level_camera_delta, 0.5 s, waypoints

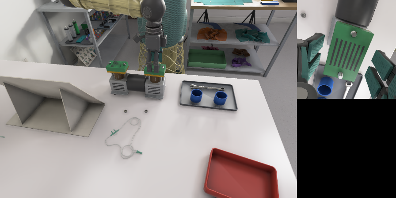R 6 430 649, 0 100 0, 22 0 98, 78. Base. Camera 603, -4 71 71, 100 5 0

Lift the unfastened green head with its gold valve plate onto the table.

R499528500500500500501 B500500500
